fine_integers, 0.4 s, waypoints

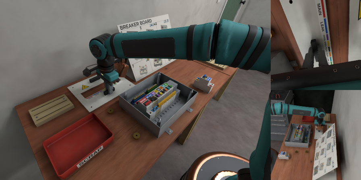R 809 -29 17, 0 0 -100, 94 -34 0, 12. Base. Camera 488 373 460, 31 -69 -66, -90 -43 3
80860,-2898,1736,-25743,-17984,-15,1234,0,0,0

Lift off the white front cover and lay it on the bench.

80857,-2855,1399,-25758,-17994,-32,3234,-10,10,-2
